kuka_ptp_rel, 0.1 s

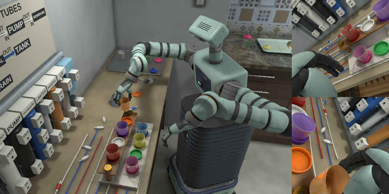R joints 106 35 -67 89 95 -96 90, 574 38 1019, -1 0 -100, 96 29 -1, 46, tips 13 10 104, 20 69 105, 5 68 105. L joints 121 120 -92 123 117 -78 50, 439 400 1062, 0 0 -100, -100 4 0, 64, tips 13 -1 105, 20 -77 105, 5 -78 105. Torso joints 178. Base. Camera 709 972 1727, -21 -78 -59, -97 26 0

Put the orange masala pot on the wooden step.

R: PTP_REL {A1 1.37, A2 -4.17, A3 -0.39, A4 -4.82, A5 -0.46, A6 0.19, A7 -0.02}
R: GRIP(30.9)
L: GRIP(64.4)
